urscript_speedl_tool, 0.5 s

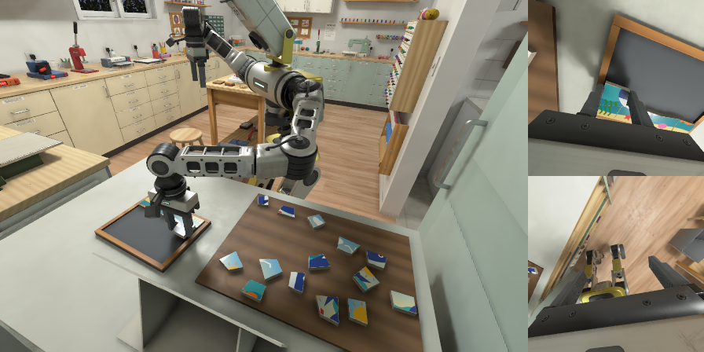R -250 214 989, 0 100 0, -46 0 89, 110. L -204 472 449, 0 100 0, -93 0 37, 44. Base. Camera 510, 2 55 83, 100 -4 0

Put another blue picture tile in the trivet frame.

speedl(in_tool([0.000, 0.000, 0.000, 0.00, 0.00, 0.00]), a=5) # right
rq_move(0) # right
speedl(in_tool([-0.003, -0.001, 0.015, 0.00, 0.00, 0.00]), a=5) # left
rq_move(166) # left
set_base([0.000, 0.000, 0.000])
